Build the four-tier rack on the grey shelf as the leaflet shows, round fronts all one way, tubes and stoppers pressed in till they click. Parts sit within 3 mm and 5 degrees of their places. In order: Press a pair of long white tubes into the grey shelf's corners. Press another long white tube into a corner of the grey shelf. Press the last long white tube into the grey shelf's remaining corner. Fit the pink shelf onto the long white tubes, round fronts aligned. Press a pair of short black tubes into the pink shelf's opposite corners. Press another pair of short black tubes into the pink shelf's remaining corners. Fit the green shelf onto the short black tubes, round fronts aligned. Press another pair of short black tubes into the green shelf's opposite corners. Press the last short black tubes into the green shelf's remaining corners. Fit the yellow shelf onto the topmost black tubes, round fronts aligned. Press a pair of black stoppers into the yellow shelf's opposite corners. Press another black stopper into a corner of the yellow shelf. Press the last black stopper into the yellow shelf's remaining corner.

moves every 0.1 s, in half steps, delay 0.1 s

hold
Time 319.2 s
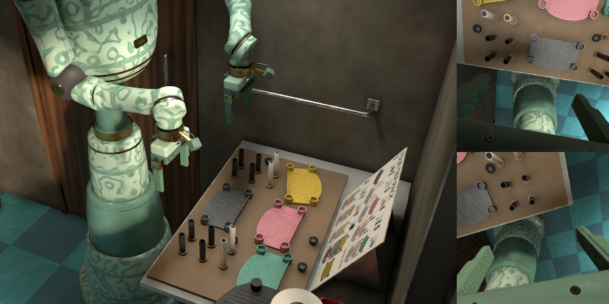C535 R465701512500600500455500411110e399647541 L508691576499600500455500411110e503616645

Re496500492
Re491500482
hold
hold
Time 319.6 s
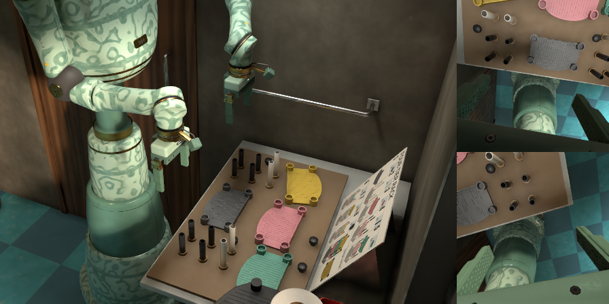C535 R465701511500600500455500411110e398647539 L508691576499600500455500411110e503616645

hold
hold
B500498503
B500491509
L498498499 B499482518
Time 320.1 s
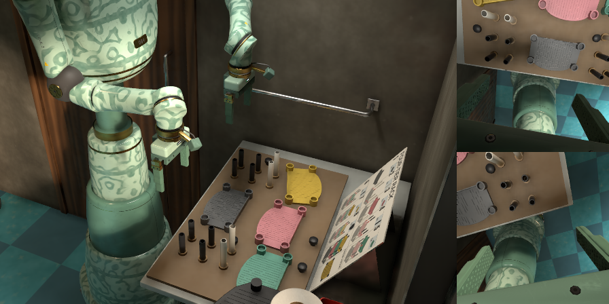C535 R466701512500600500456500410110e398647538 L508691576499600500455499411110e503616645

B499474526
B500467533
B500461540
B500457544
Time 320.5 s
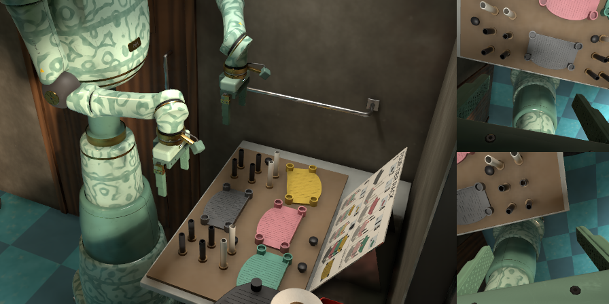C535 R467701506500600500462500407110e397647528 L504691574499600500462499408110e494616642

B500455546
B500454547
B500456546
B500459543
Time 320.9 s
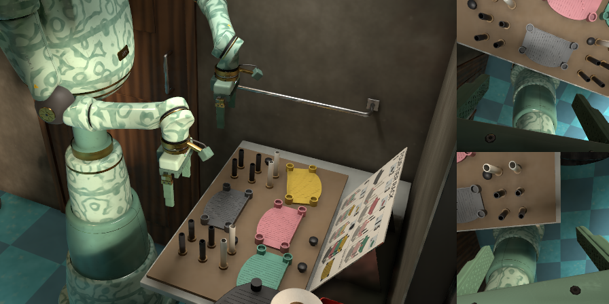C535 R470701499500600500474500403110e399647509 L499691570499600500473499404110e478616636

B500463538
B500469531
B500477523
B499485515
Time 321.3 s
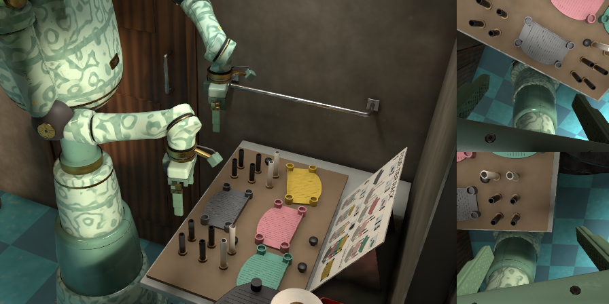C535 R475701491500600500487500401110e402647494 L494691565499600500487500401110e466616630

hold
hold
hold
hold
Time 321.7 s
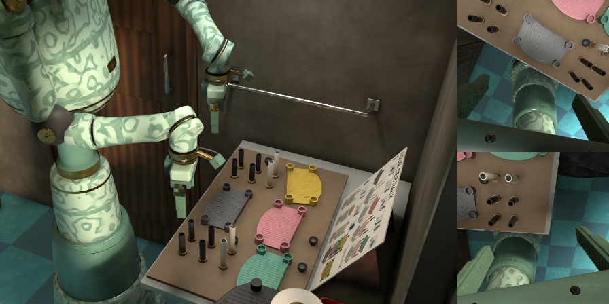C535 R476701489500600500490500400110e403647491 L492691564499600500489500401110e464616628

hold
hold
hold
R499498502
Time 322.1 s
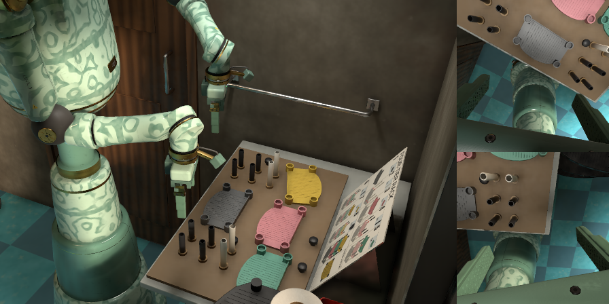C535 R476701489500600500490500401110e403647491 L493691564499600500489500401110e464616628

hold
hold
R506480500501498498460 L514482507500492500460
R514460503499494496460 L531462515500480500460
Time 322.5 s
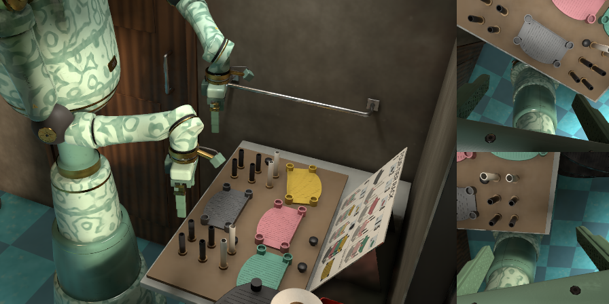C535 R476701490500600500490500401110e403647491 L493691565499600500489500401110e464616628

R521446505498484493460 L540452520500460500460
R528440505500476489460 L545450522500444500470
R528436505500474487500 L545448522500438500500
R527436503500474487500 L544448520500438500500
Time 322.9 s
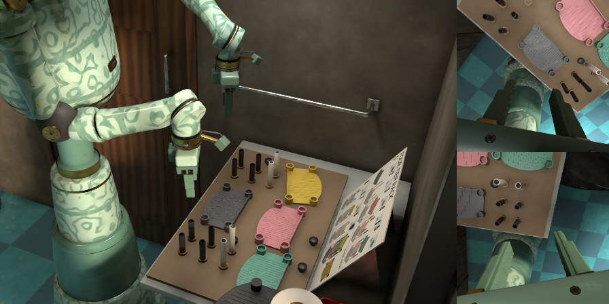C535 R480690491506600500501500400041e405646493 L501681569499600500518500402040e467611630

R526436505503474486500 L543448521500438500500
R527438507503474486500 L543448521501438498500
R527438507502472488500e525494496 L543448521501438498500
R527436507503472486500 L543448521500438500500
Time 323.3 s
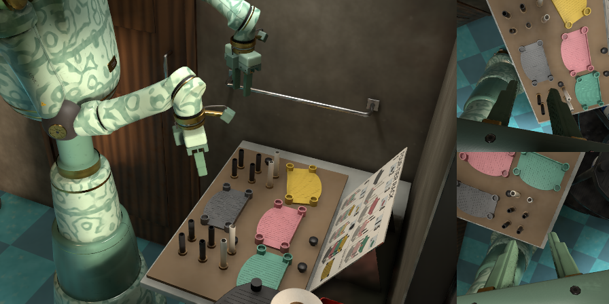C535 R486676492516599504521500402040e409645493 L511670573500600500561500421040e470604632

R527436507505474487500 L543448521500438500500
R527436507507474487500 L543448521500438500500
R527436507505474487500 L543448521500438500500
R526438509504474489500 L541450521500440500500
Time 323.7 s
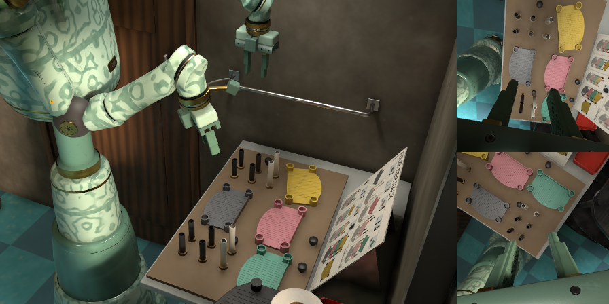C535 R492662494525596512541500409040e415643494 L521658578500600500591500458040e473596632

R521448507505480491500 L536458519501450498500
R515458505505484493500e528488504 L529466514501462498500
R513462505504486495500e525490488 L522468510500468500500e516444497
R514462503504490495500e526488481 L526466511500472500500e518418496
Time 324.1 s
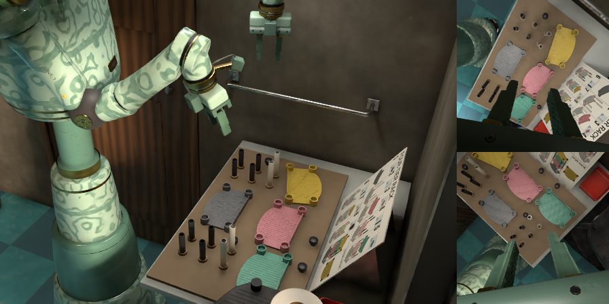C535 R497650496529594519556500417040e423640497 L529649583500600500600500496040e476590631

R516462503501494496500e525488460 L532462518501478498500e513438492
R511468504501496498500e520490443 L525470513500488500500
Re509496461 L511484506
R500496500
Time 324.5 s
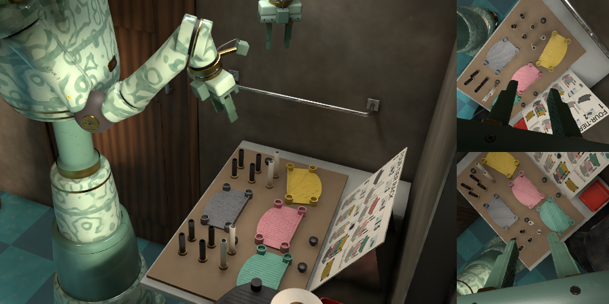C535 R500642496530593522561500420040e428638489 L535642585500600500599500513040e479578630

hold
hold
hold
L500500500
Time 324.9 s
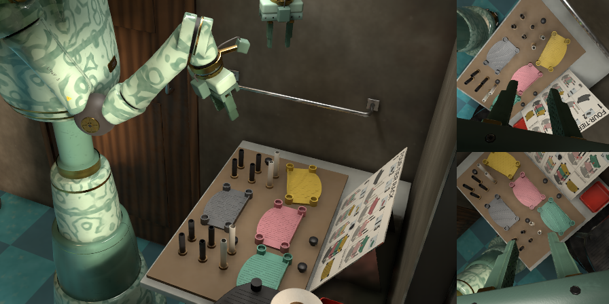C535 R500642496530593523561500420040e429638487 L535642586500600500599500513040e479577630

R498502499e498502489 L500502500
R498508499e497506467 L498508499e499510502
R498516499e498512453 L498516499e499518502
R500522500e499518449 L500522500e499524502
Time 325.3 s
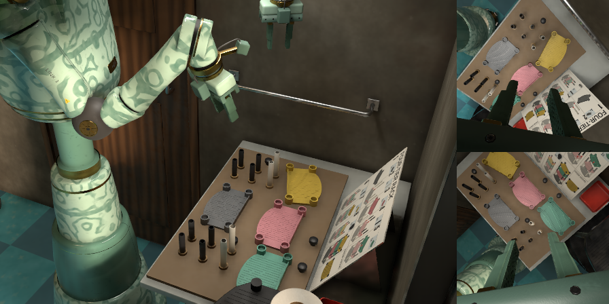C535 R500643496530593523560500420040e428638484 L535643586500600500599500512040e479578630

R500526500e500522451 L500526500e499528502
R499532502e501526456 L500532500e499534502
R499538502e500530458 L498538499e499540502
R497544501e499532461 L498544499e499542502
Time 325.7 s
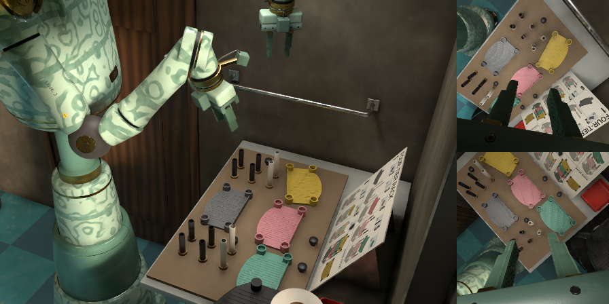C535 R500650496530593522560500420040e428643473 L535650586500600500599500512040e479585630

R498550499e495534465 L500550500e500544500
R500552500e496534469 L500552500e500546500
R500548500e498534474 L497548501e499544502
R499540502e502532475 L497542501e501540503
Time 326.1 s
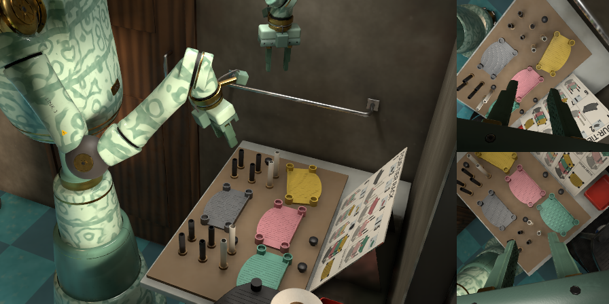C535 R500662496530593522560500420040e428651465 L535661585500600500599500512040e479595629

R497540501e502532477 L500540500e501540503
R498542499e501532479 L500542500e502540501
R498538499e503530480 L500538500e501538503
R499538502e502530482 L500538500e501536503
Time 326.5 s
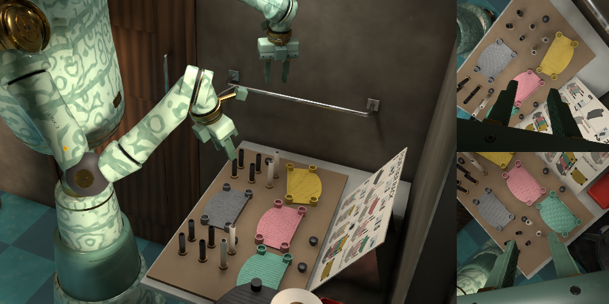C535 R500671496530593523560500420040e428658460 L535671586500600500599500512040e479604630

R500538500e501530484 L498538499e501536503
R500538500e503530484 L498536499e501534503
R498540499e501532484 L499540502e503536503
R498540499e503532484 L500540500e503536503
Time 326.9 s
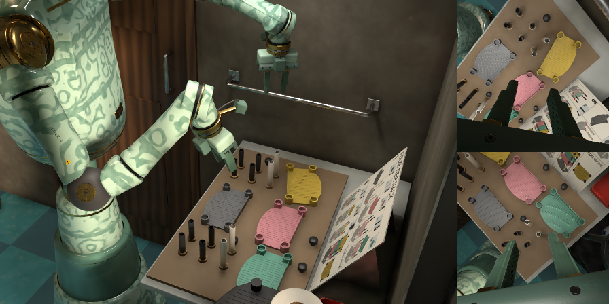C535 R500680496530593523560500420040e428665457 L535680586500600500599500513040e479612630

R500538500e503532484 L500538500e503534503
R500540500e503532484 L500540500e503536503
R497540501e503532484 L498540499e503536503
R498542499e503534486 L498544499e503536503
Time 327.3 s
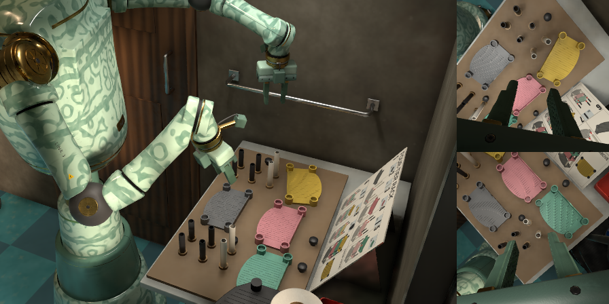C535 R501688496530593523560500420040e429672453 L535688586500600500599500512040e480620631

R500542500e503534486 L500542500e503534503
R500540500e505532485 L500538500e503532503
R498540499e505532485 L500540500e505534504
R497542501e505534487 L497544501e505536504
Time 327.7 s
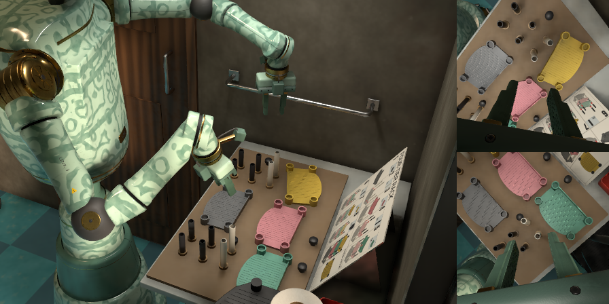C535 R501698496530593523560500420040e430680450 L535698585500600500599500512040e481627631

R500542500e505534487 L499540502e505534504
R500542500e505532487 L500540500e506532502
R498540499e505530485 L498540499e506530502
R498538499e507530487 L500540500e506530502
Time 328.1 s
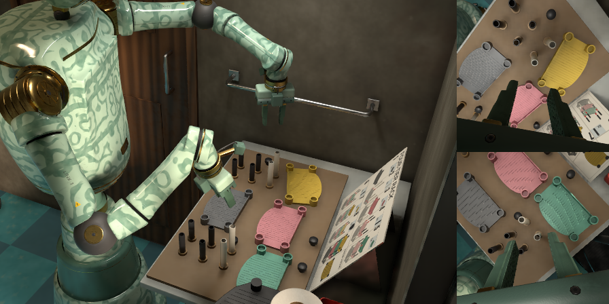C535 R500708496530593522560500420040e431687447 L535708586499600500599500512040e482635632

R499540502e507532487 L500542500e506530502
R500542500499498502500e507532487 L500540500e508530503
R500540500e507532487 L498538499e507530505
R497538501502500501500e505530487 L498538499e507528505
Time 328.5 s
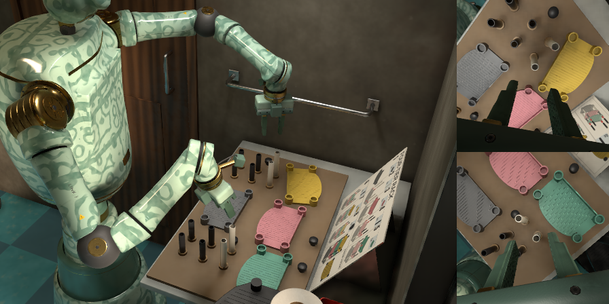C535 R501717496529593522561500420040e432694444 L535717586499600500599500512040e484642632

R498536499e505530485 L498538499e508526503
R500536500e507530486 L500538500e508526503
R500540500e507530486 L499540502e508528503
R498542499e505530485 L500540500e508526503
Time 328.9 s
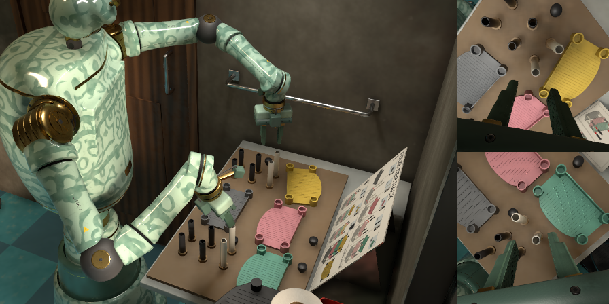C535 R500725496529593523560501420040e433701441 L535726585500600500599500512040e485648633

R497538501e507528486 L499538502e508526503
R498536499e508526484 L500536500e508524503
R500536500e510526484 L500536500e508524503
R500534500e512524483 L498532499e508522503
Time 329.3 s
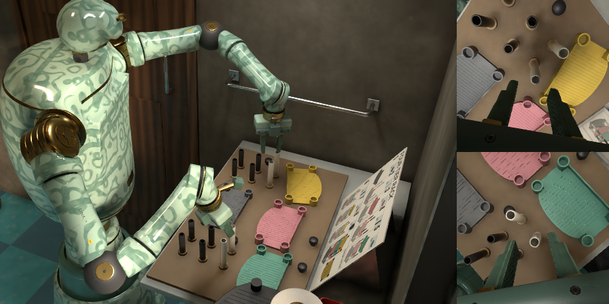C535 R500734496530593523560501420040e435707437 L535734586500600500599500513040e487654634

R499526502e512520483 L497526501e507518505
R497518501e509512486 L500518500e505514504
R498512499e507502487 L500512500e504508501
R498508499e503496491 L498506499
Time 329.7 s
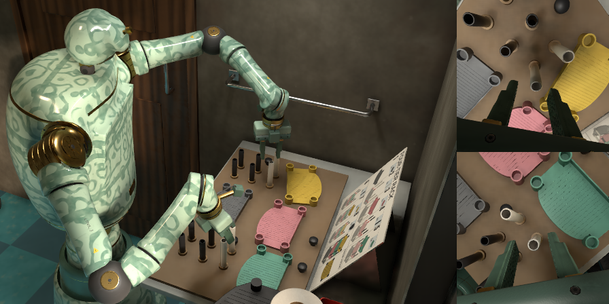C535 R500739496530593523560501420040e437711434 L535739586500600500599500513040e489658634

Re502494494 L498502499500500500500
hold
hold
R499512504499500497500 L504514501
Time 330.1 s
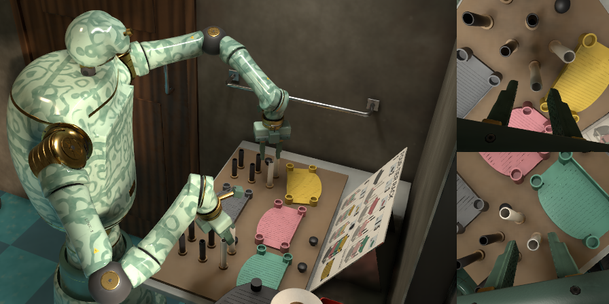C535 R500740496529593523560501420040e438710432 L535740586500600500599500513040e489658634

R498526506 L509528499
R499534504 L505538498
R500534500 L502540501499500497500
R500528500 L499532502
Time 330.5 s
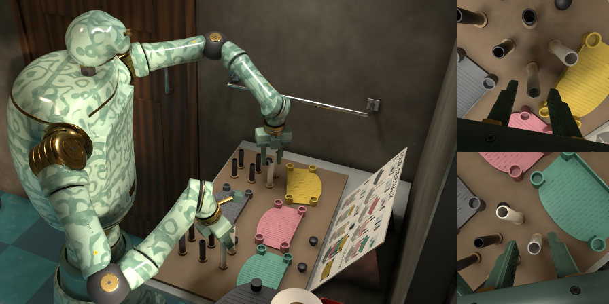C535 R500746497530593522560500420040e436713433 L536746585500600500599500513040e490662633

R498520499 L500522500
R498510499
L498502499
hold
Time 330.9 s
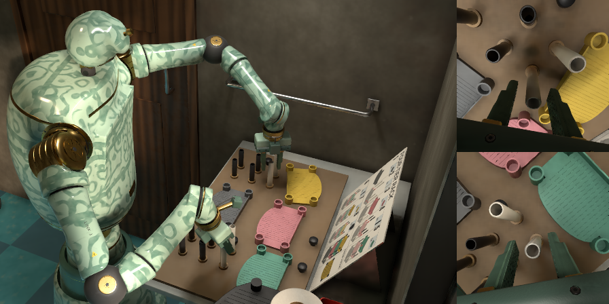C535 R500750497531593522560499420040e434715434 L537750585500600500599500513040e490665632

R499500502500498500460 L499500502500500500460
hold
R498500499500500500500
L498498499
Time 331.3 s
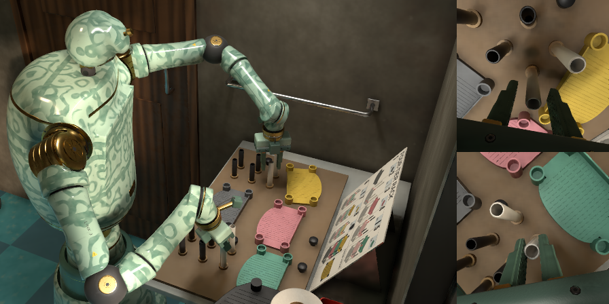C535 R500750497530593523561499421017e435715434 L536751586500600500599500513040e490665633

hold
hold
L500500500
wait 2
R500474500 L498486499
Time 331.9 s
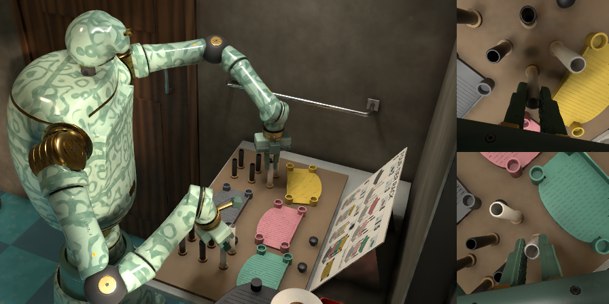C535 R500750497530593523561499421017e434715434 L536751585500600500599500513017e490665632

R499446502 L498470499
R500422511 L494456498
R501410522 L486454493500502500500
R503404535 L478464484500508500500e496468501
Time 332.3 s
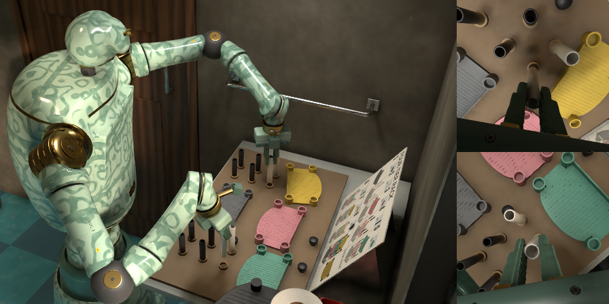C535 R500737498531592523561499420017e439710433 L536743585501600500599499512017e489661634

R505410546 L468476476502516501500
R506436568e572466542 L462488474502522501500
R506468585e570486560 L462494474499524502500
R509512590e551514567 L464498475499522502500
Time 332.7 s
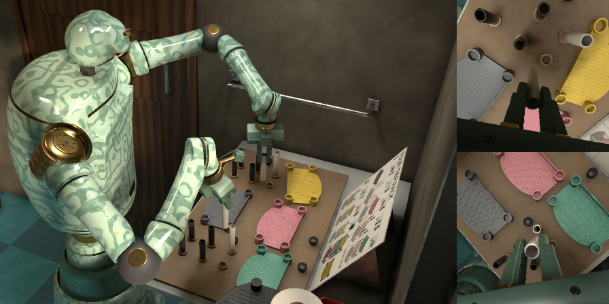C535 R501721511530593523561500421017e454700438 L529739580501600500600499499017e489656634

R507548583e526540566 L464498475500522500500
R505568572 L463500472500522500500
R504572561 L465502473500520500500
R503564546 L473510480499514502500
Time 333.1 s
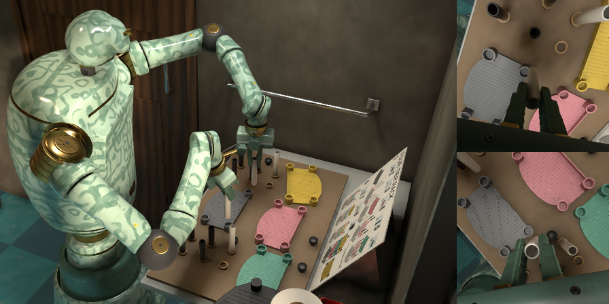C535 R503731528529593522561500421017e461706453 L521739574501600500598499482017e489655633

R501550528 L483514488499506502500
R498528512 L491508495
L496502499
hold
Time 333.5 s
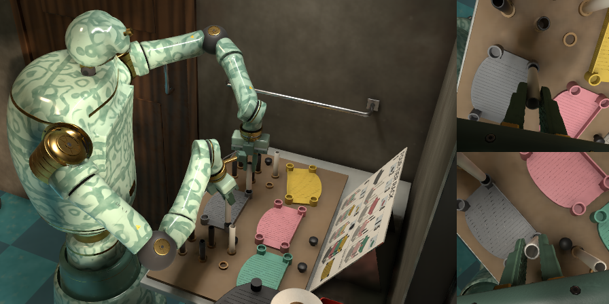C535 R503740533530593522561500421017e460713459 L518741572500600500598500478017e489656631

hold
R502508501 L500508500
R502516501 L499516502
R502518501 L499518502
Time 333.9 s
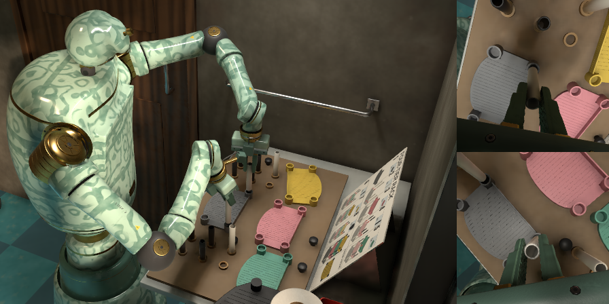C535 R504741533530593522561499421017e459714459 L518742572500600500598500478017e489657631

R500518500 L500518500
R498516499 L500516500
R498516499 L498516499
R500516500 L498516499
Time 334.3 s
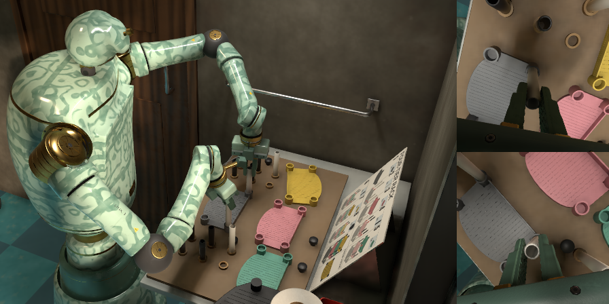C535 R504745533530593522561500421017e457716459 L518746572500600500598500478017e490659631

R500516500 L498516499
R500520500e488516504 L498520499
R500524500 L498524499
L497526501
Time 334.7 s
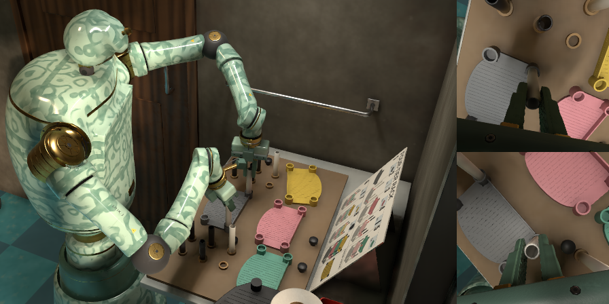C535 R504746533531592523561499421017e456717460 L518747572500600500598500478017e490660630

L497524501
R500514500 L497518501
R500506500 L497508501
R500504500 L497502501
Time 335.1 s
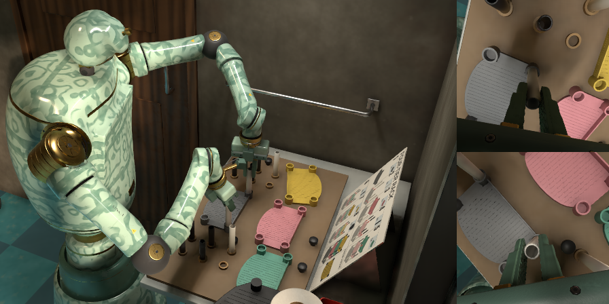C535 R504746533531592523561499421017e456718460 L518747572500600500598500478017e490660630

R499502502 L498496499
L498494499
L498494499
R498502499
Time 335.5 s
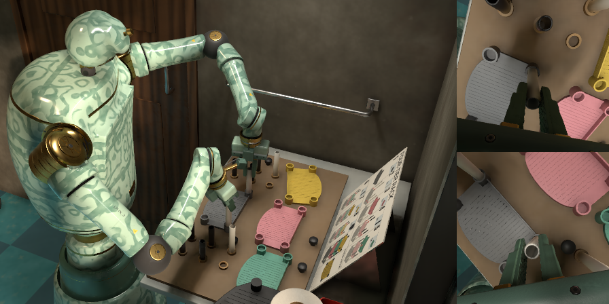C535 R504746533530593523561500421017e456718460 L518747572500600500598500479017e490660631

hold
hold
R499498502 L498502499
R499494502 L498506499
R499492502
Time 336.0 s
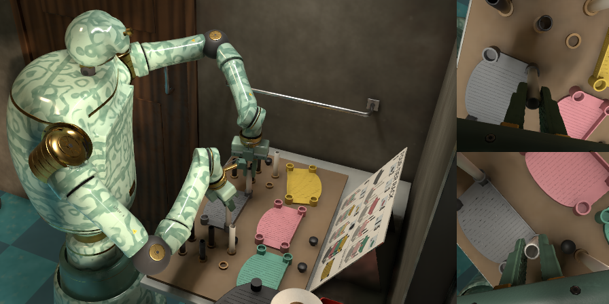C535 R504746533530593523561500421017e456718459 L518747572500600500598500478017e490660631

hold
L498504499
R500496500
hold
R500500500
R500504500503500499523 L497504501503500499523
